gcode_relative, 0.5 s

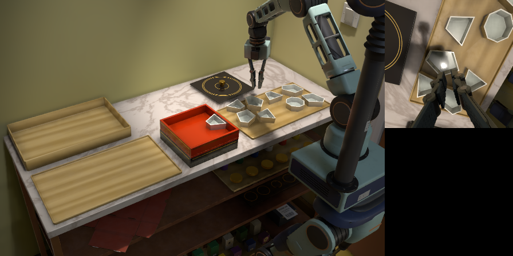R 569 -94 949, -7 -5 -100, -78 -62 9, 13. Base. Camera -617 995 1830, 69 -44 -58, -54 -84 1

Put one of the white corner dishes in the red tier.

G91 G1 X23.2 Y-117.8 Z-12.1 A-0.1 B0.0 C6.4 S13.0
